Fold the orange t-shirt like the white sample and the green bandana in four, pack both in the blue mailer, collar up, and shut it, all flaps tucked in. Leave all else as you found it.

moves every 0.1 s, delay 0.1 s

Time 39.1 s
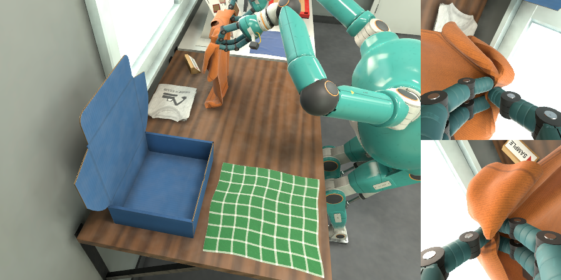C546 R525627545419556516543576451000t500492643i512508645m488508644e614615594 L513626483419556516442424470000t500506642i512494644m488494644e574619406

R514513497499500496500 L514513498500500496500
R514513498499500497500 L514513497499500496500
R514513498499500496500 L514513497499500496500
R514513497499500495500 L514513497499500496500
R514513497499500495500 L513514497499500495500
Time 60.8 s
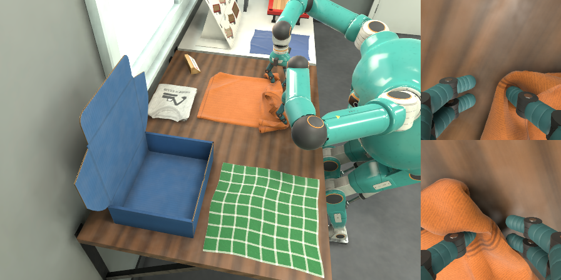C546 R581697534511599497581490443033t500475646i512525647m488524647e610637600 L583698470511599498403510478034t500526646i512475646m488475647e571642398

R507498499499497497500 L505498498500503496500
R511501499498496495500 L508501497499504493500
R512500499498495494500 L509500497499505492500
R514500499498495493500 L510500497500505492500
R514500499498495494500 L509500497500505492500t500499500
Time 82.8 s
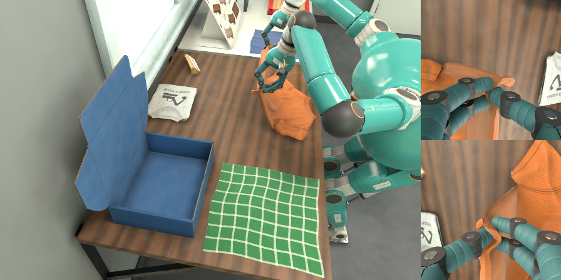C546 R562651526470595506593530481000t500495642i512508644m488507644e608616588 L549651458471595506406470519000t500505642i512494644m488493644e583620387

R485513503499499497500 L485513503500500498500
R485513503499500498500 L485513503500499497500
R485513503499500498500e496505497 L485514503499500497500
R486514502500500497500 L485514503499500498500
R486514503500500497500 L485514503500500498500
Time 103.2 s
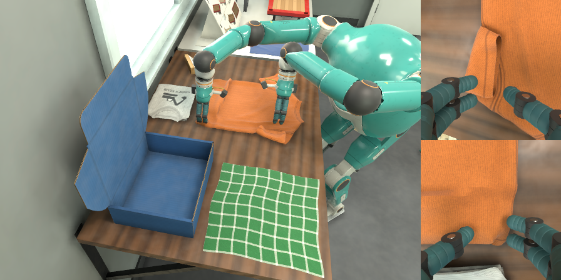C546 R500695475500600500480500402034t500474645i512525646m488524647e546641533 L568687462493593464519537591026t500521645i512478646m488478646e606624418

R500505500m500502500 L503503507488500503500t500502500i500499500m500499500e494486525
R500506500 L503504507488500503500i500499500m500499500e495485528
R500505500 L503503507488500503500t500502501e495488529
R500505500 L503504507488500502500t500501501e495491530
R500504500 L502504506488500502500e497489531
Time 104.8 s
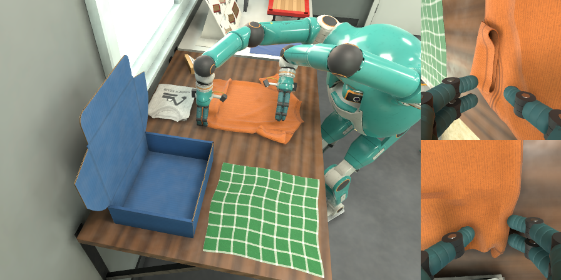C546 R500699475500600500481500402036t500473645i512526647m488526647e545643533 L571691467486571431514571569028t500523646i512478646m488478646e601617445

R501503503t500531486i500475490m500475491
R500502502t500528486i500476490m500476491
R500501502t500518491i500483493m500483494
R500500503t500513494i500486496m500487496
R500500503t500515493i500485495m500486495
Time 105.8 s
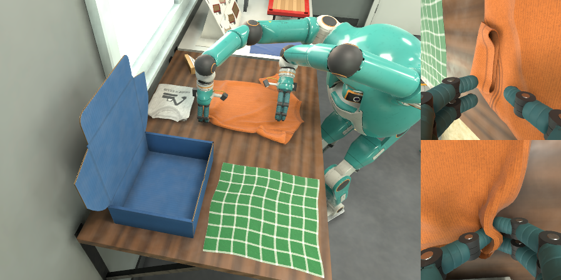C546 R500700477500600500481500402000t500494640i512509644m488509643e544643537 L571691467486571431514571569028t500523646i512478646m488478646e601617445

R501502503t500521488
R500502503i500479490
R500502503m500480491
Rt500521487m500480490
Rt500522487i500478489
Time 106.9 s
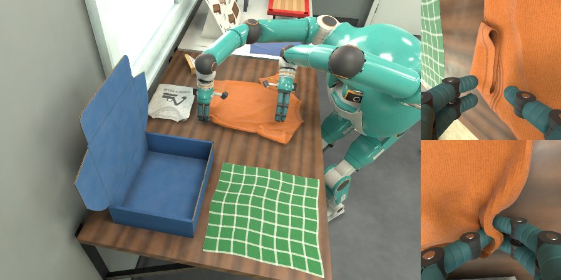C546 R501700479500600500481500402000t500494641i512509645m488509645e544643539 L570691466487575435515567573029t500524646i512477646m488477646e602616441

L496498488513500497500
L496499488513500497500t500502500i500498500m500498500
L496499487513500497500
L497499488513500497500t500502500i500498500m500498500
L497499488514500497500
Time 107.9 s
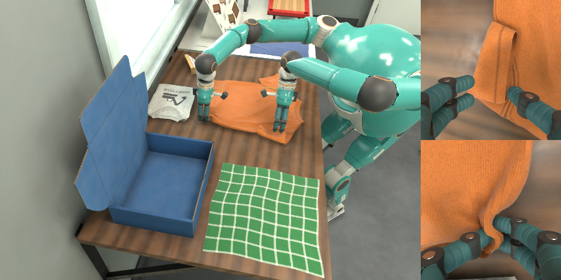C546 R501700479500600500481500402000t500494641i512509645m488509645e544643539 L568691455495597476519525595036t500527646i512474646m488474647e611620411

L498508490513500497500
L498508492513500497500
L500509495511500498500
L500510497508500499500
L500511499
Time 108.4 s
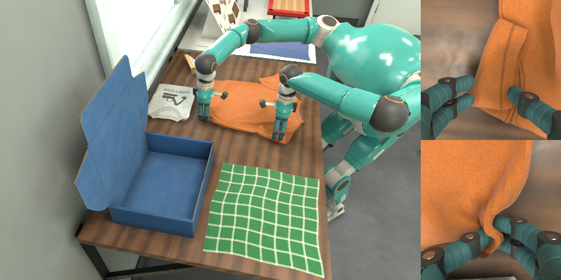C546 R501700479500600500481500402000t500494641i512509645m488509645e544643539 L567695451499600498520502598036t500527646i512474646m488474647e617627399

L499510500
L500508500e499500501
L500506500
hold
Rm500479489
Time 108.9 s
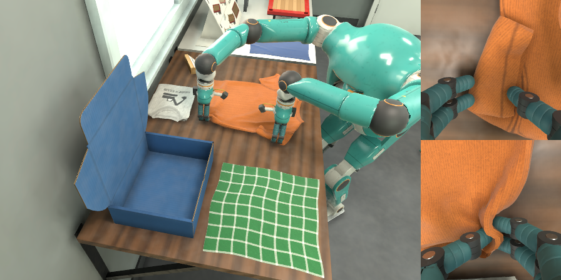C546 R501700479500600500481500402000t500494641i512509645m488509645e544643539 L567699451499600500520500598035t500527645i512474646m488474646e618629398

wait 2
L500502501t500496499i500502500m500503500
L501503502t500487496i500509498m500510498
L501503502t500476491i500518494m500518494
L500502502t500469484i500526490m500526490
L500501503t500476488i500522492m500521492
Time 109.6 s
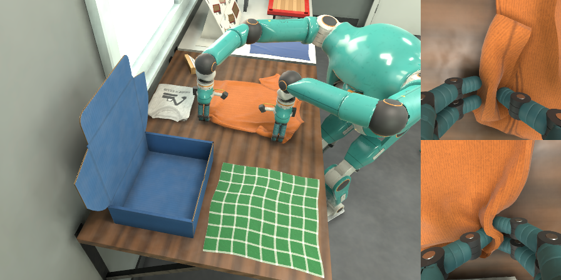C546 R501700479500600500481500402000t500494641i512509645m488509645e544643539 L568700452500600500520500598007t500510640i512486643m488486643e617629398

L500501503t500485493i500515495m500514495
L500501502t500487495i500513496m500512496
L500501502t500485493i500515494m500514495
L501501503t500484492m500515494
L501501503t500482490i500518492m500517493
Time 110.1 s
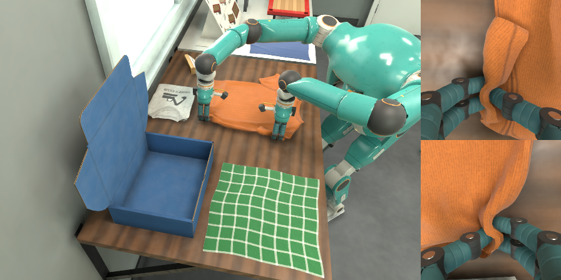C546 R501700479500600500481500402000t500494641i512509645m488509645e544643539 L568700453500600500520500598000t500506640i512489644m488489643e617629399

L500501503t500480488i500520491m500519491
L500501503
Lt500479487m500519491
L500502502i500520490
L501502503
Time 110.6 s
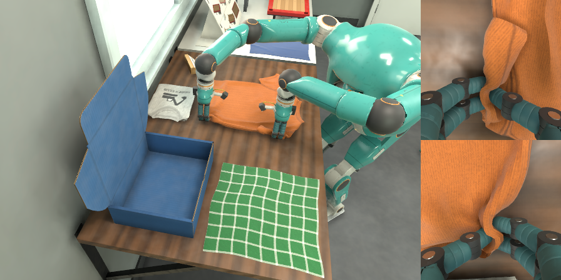C546 R501700479500600500481500402000t500494641i512509645m488509645e544643539 L568700454499600500520500598000t500506640i512489644m488490644e616629400

L501502503t500479488
hold
Li500521490
Lt500479487m500520491
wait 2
L500501501
R500501500499501500500 L500500501
R500499501498501500500 L500497501498500500500t500478487i500522490
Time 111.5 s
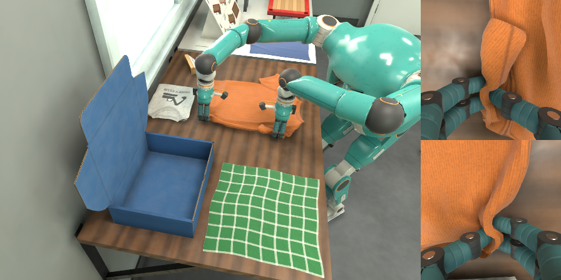C546 R501700479500600500481500402000t500494641i512509645m488509645e544643539 L568700455499600500520501598000t500506641i512489645m488490644e616629400

R500497501497500500500 L500495501497500500500m500520490
R500495501497500501500 L501492502497500501500m500521490
R500493501496500501500 L501490502496500501500t500477486i500522489
R500491502495500501500 L501489503495500501500
R500491502494500501500 L501489504494500501500
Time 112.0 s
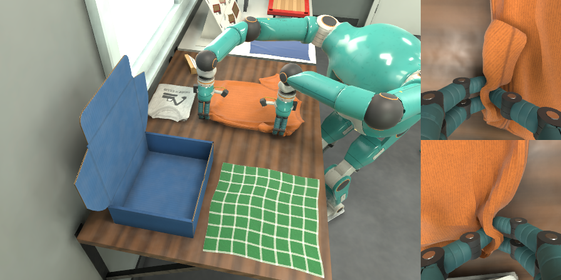C546 R501697479499600494480494402000t500494641i512509645m488509645e543642545 L569696456499600494520507598000t500506641i512489645m488490645e614625403

R500493502494500501500 L502489505494500501500m500521489
R500494503494500501500 L502490505494500501500i500523488
R500494504493500501500 L502491506494500501500
R500494504492500501500 L502491507494500501500
R500494505492500501500 L503491509493500502500
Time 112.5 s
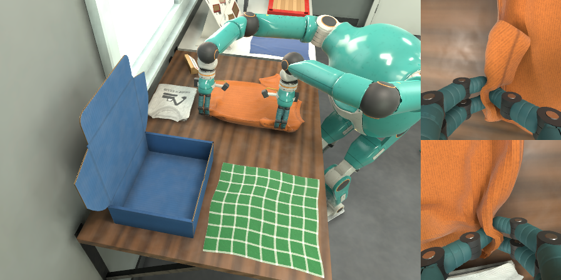C546 R501694480497599483480483403000t500494641i512509645m488509645e542641553 L569691458497599484520517597000t500506641i512489645m488490645e613621408

R501495505492500501500 L503491510493500502500
R501495506492500502500 L504491510493500501500
R501496507492500502500 L504492510493500501500
R501495507492500501500 L503493512493500501500
R501497507492500501500 L503494512493500501500
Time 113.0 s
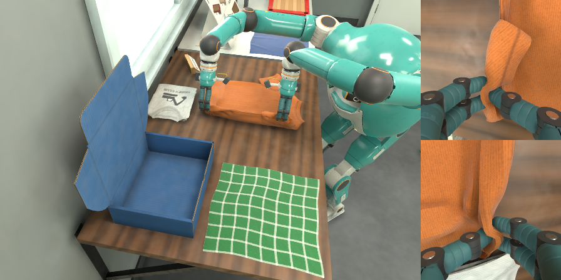C546 R501690483493595469481468407000t500494641i512509645m488509645e543642565 L571686463494596471519530594000t500506641i512489645m488491645e610616416

R501497507492500501500 L503495512493500501500
R501498507492500501500 L503496512493500502500e496491521
R501499507492500502500e505500521 L503498512494500502500e496492522
R501500507492500502500 L504500512494500501500
R500500507493500501500 L504501512494500501500
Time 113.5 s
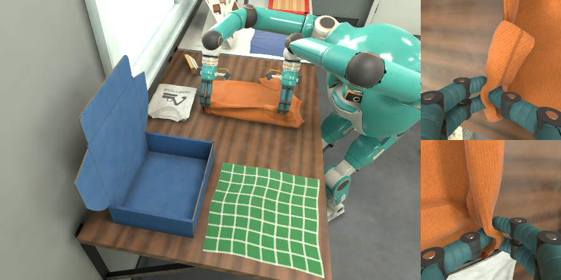C546 R502689486491589455482454413000t500494641i512509645m488509645e545643576 L573683469491591459518542589000t500505641i512490645m488491645e607612428

R500502507493500501500 L503502512494500501500
R501502507493500501500 L503502513494500502500
R502502507493500501500 L504503513494500502500
R501501507493500501500 L504504512494500501500
R501502507493500501500 L503504512494500501500
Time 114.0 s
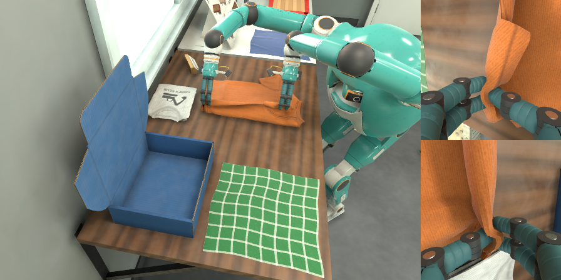C546 R502689490489581443484442420000t500495641i512509645m488509645e548645587 L575684477489585448517553583000t500505641i512490645m488490645e604612442

R501502507493500501500 L503504512493500501500
R501502507494500501500 L503505512494500501500
R501503507494500501500 L503506512495500501500
R501503506495500501500 L502506510495500501500
R501503506495500501500 L502506510496500501500
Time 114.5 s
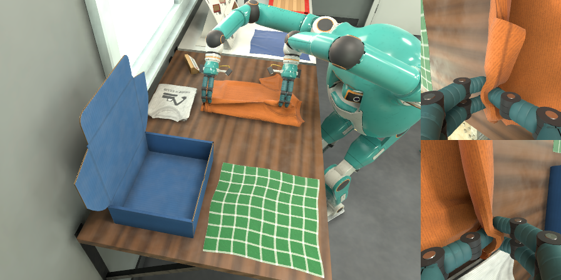C546 R503690493487574434485433427000t500495641i512509645m488509645e551646593 L576686482488579440516561577000t500505641i512490645m488490645e602613451

R501504505495500501500 L502507509496500501500m500522489
R501505505496500501500 L502508509496500501500
R501505505496500501500 L502509509496500501500
R501505505496500501500 L502510508497500501500
R501504504496500501500 L501509507497500501500
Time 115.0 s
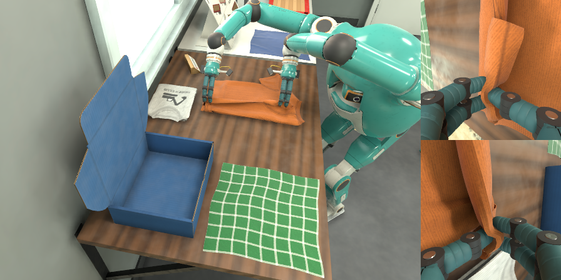C546 R503693496486568428486427433000t500495641i512509645m488509645e555648599 L577691488486573433515568572000t500505641i512490645m488491645e601617462

R501504503 L501507505
R500504503498500500500 L501506504498500500500
R500502502498500500500 L501505503
R500501501 L500503502
hold
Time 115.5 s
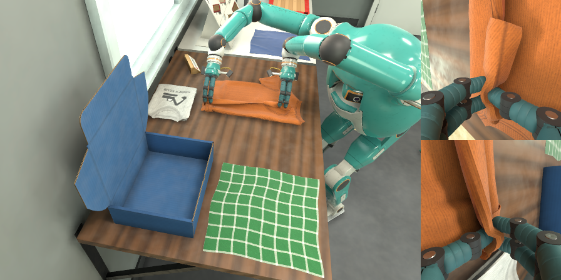C546 R503694498485565425487424437000t500495641i512509645m488509645e556649601 L577694490486571431514570569000t500505641i512490645m488491645e601620466

hold
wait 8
R500499499501500500500
R499497497503500500500 L500500500502500500500
R499495494505500499500 L500501499504500499500
R499493492507500498500 L500501498506500499500
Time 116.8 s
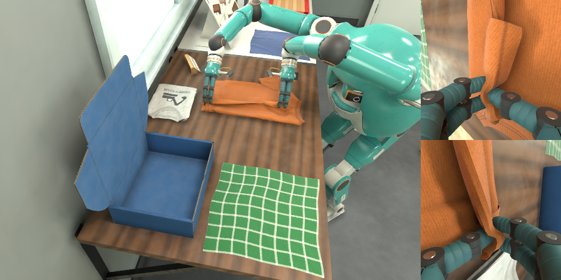C546 R503694497485566426487425435000t500495641i512509645m488509645e555648600 L577694490486572432514570570000t500505641i512490645m488491645e601620465

R498492491509500498500 L500501498508500499500t500477486
R498492490511500498500 L500501499509500498500
R498493490511500498500 L500501499509500498500
R499496490511500498500 L500501499508500498500
R499498490511500498500 L500501499507500498500t500477485
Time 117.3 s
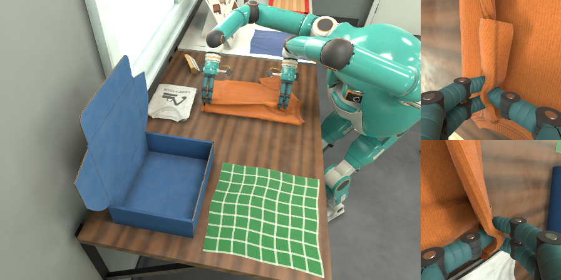C546 R503690492488578438484437424000t500495641i512509645m488509645e550646591 L577695490488581443516559579000t500505641i512490645m488491645e600619457

R498499490511500498500e491491475 L500502499507500498500i500523488
R498499491511500498500e492491475 L500502499507500499500
R498499491511500498500 L500501500506500499500
R499500491511500498500 L500501500506500498500
R499498490511500499500 L500501499507500498500
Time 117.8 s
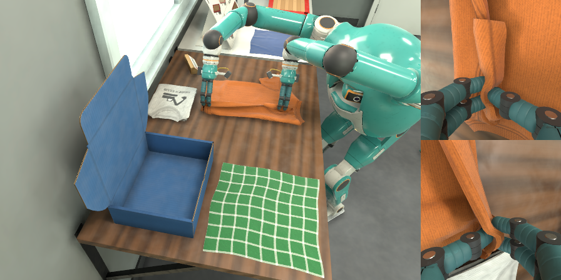C546 R502690488492589455482455413000t500495641i512509645m488509645e545643577 L577696489490588453518548586000t500505641i512490645m488491645e599619449

R499500490511500498500 L500502499507500499500
R498501490510500498500 L500502499507500499500
R498503491511500498500 L500502500507500498500
R499504491511500498500 L500502499506500498500
R499506491511500498500 L500502500506500499500
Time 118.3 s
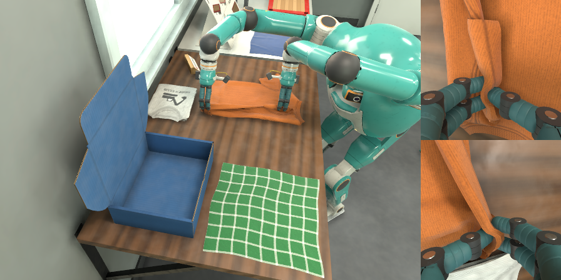C546 R501690483495596474481473406000t500495641i512508645m488509645e543641562 L577697489493593465519536591000t500505641i512490645m488491645e600621442

R499508492511500499500 L500502500507500499500
R499509492510500499500 L500502499507500498500
R499510493510500498500 L500502499507500498500
R499511495508500498500 L500502499506500498500
R499511496506500499500 L500502500506500499500
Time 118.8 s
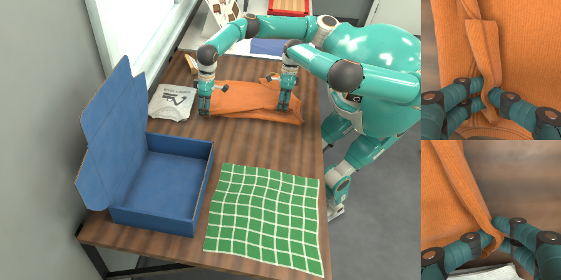C546 R501695479499600493480493402000t500495641i512508645m488509645e543641545 L577698489495597476520524595000t500505642i512490645m488491645e600623434

R499509498504500500500 L501502500504500499500
R499506499503500500500 L501502500503500499500
Le501498499
hold
hold
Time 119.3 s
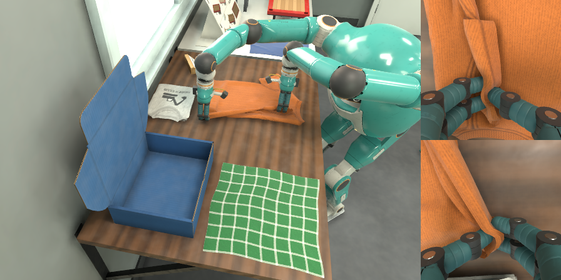C546 R501699478500600500480500402000t500495641i512508645m488509645e544643539 L577699489497599483520517597000t500505642i512490645m488491645e601624431

hold
R500502499
R500504499
hold
Rt500521488m500480490
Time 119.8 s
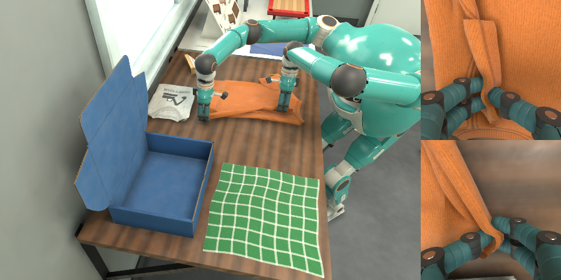C546 R501699478500600500480500402000t500495641i512508645m488509645e544643539 L577698489497599483520517597000t500505642i512490645m488491645e601624431

R499501499t500519489i500481491m500481491
R499501498m500482491
R499501497t500513494i500487494m500487494
R499501497t500500501i500498499m500498499
R499500497t500491504i500506502m500505502
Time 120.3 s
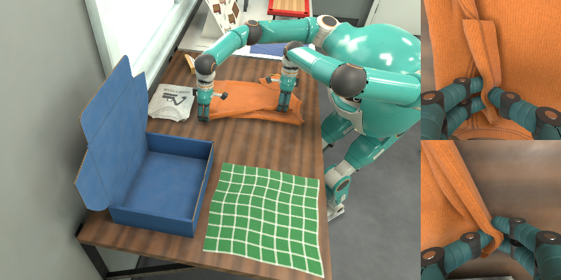C546 R501699477500600500480500402000t500494641i512508645m488509645e544643538 L577698489497599483520517597000t500505642i512490645m488491645e601624431

R499500497t500487504i500509502m500508502
R499501497t500486503i500510501m500509501
R499501498t500488502i500506500m500506500
R499502498t500488502i500505500m500504500
R499502498t500488502i500504500m500504500
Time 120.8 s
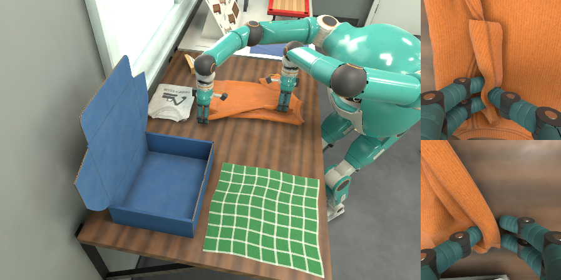C546 R500699476500600500480500402021t500480645i512518646m488518647e545643535 L577698489497599483520517597000t500505642i512490645m488491645e601624431

R499502498t500489501i500504500
R499502498t500489501i500505500m500505500
R499502498
R499502497t500492500i500505500m500505500
hold
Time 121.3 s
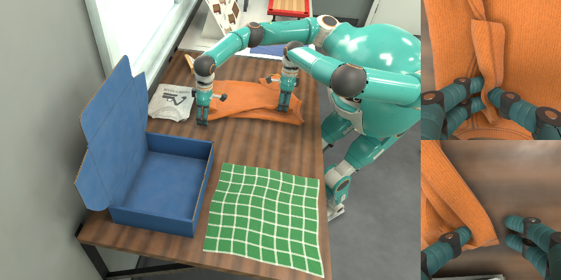C546 R500699475500600500480500402038t500469646i512524647m488524647e545643533 L577699489497599483520517597000t500505642i512490645m488491645e601624431

R500502498t500497500
hold
R500500499t500501501
R500497499t500503501
R500493499t500504501
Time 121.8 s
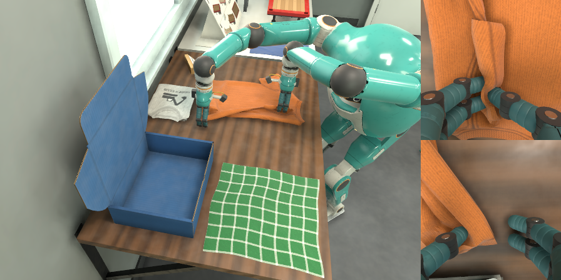C546 R500698474500600500480501402044t500466646i512527647m488527647e546643532 L577699489497599483520517597000t500505642i512490645m488491645e601624431

R501488500t500504500
R502485500t500504499
R503484500
R504485501
R505485502
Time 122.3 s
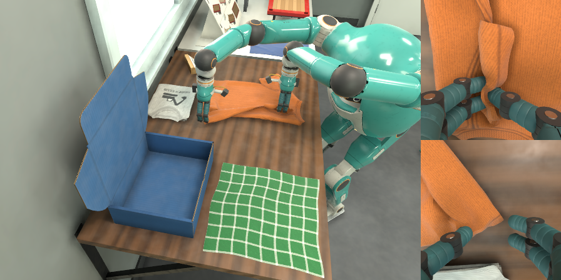C546 R501692474500600500480500402039t500471645i512527647m488527647e546640532 L577699489497599483520517597000t500505642i512490645m488491645e601624431

R506486503e499490506
R506488502e500490507
R505491502
R503495501
hold
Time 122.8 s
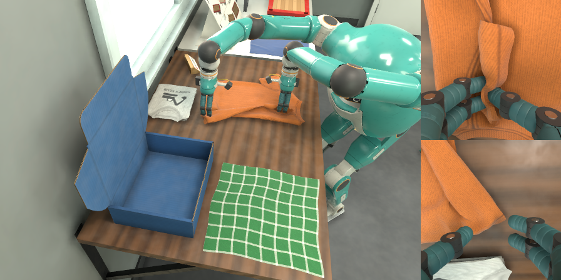C546 R504685475500600500480500402038t500471645i512527647m488527647e546636535 L577699489497599483520517597000t500505642i512490645m488491645e601624431

hold
hold
L501502500
L502502499
L504502498501500500500
L506502498502500500500
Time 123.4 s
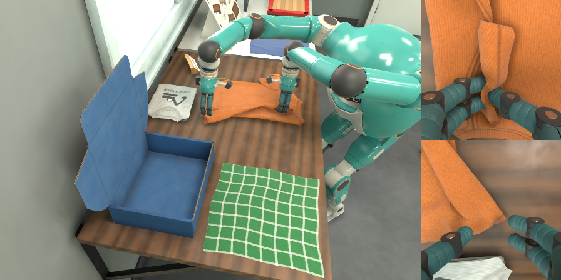C546 R504685475500600500480500402038t500471645i512527647m488527647e546636536 L578699489497599483520517597000t500505642i512490645m488491645e601624430

R500500500 L508502498502500500500
L508502498502500499500
L508502498
L508502497501500499500
L509502497
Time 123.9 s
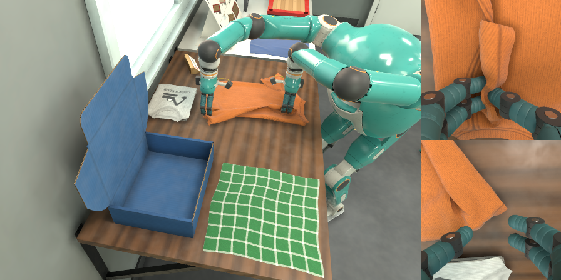C546 R504685475500600500480500402038t500471645i512527647m488527647e546636536 L582699489497599487520513597000t500505642i512490645m488491645e602624427

L509502497501500500500
L508502498502500500500
L508502498
L508502497501500499500
L508502497502499499500
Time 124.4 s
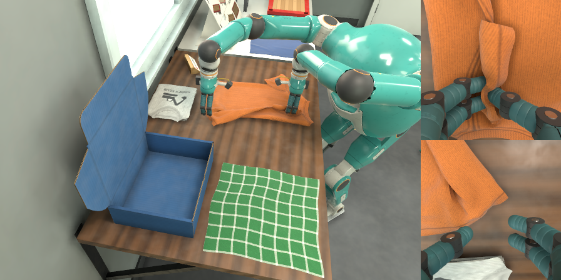C546 R504685475500600500480500402038t500471645i512527647m488527647e546636536 L586699487497599489520511597000t500505642i512490645m488491645e603624424

L509502498
R500500500 L509502498501500499500
L508502498501500499500
L507502497
L506502498501500500500
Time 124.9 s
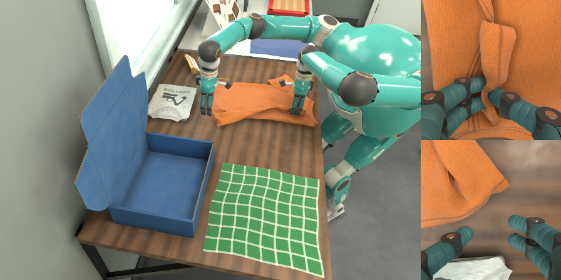C546 R504685475500600500480500402038t500471645i512527647m488527647e546636536 L590699487498600492520508598000t500505642i512490645m488491645e604624421

L504502499
L502502499
hold
hold
R502501500500498500500
R505501499500495500500
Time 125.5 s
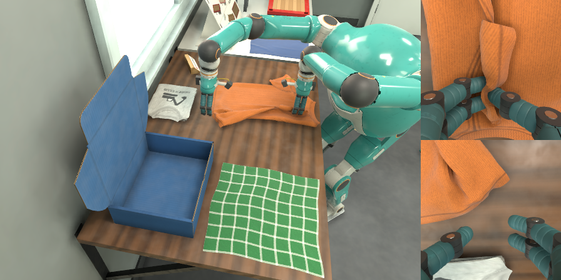C546 R504685475500600500480500402038t500471645i512527647m488527647e546636536 L592699486498600493520507598000t500505642i512490645m488491645e605624419

R508502499500491500500
R510503499500489500500i500499500m500499500
R511504499500488500500t500501500m500499500
R511503499500487500500m500499500
R511503499500487500500m500501500
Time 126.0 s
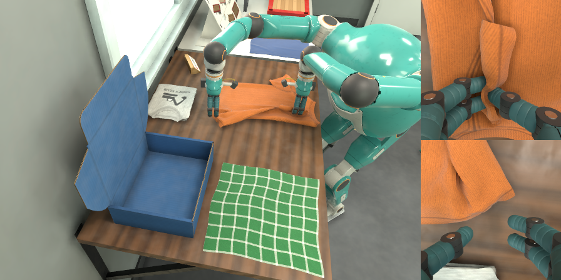C546 R509687474500600500501500400037t500472645i512526647m488526647e545637539 L592699486498600493520507598000t500505642i512490645m488491645e605624419

R511503498500488499500m500499500
R511503498500488499500m500501500
R511503499500487500500m500499500
R511503499500488500500m500501500
R510503499500488500500m500500499
